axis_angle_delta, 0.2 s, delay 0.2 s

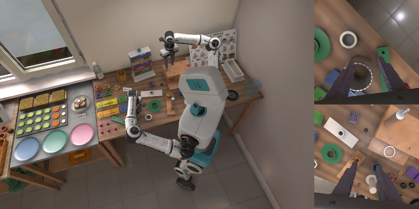R 421 -337 339, 0 -1 -100, -50 -87 1, 45. L 504 58 128, 0 0 -100, -10 100 0, 57. Base. Camera -25 606 1391, 29 -46 -84, -89 -46 -5

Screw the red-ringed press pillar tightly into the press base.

right position: -5.4 8.0 -2.0; rotation: 0.01 0.01 1.00 32.9
left position: 0.0 0.0 0.0; rotation: -0.01 -1.00 0.04 0.1
base: 0.0 0.0 0.0
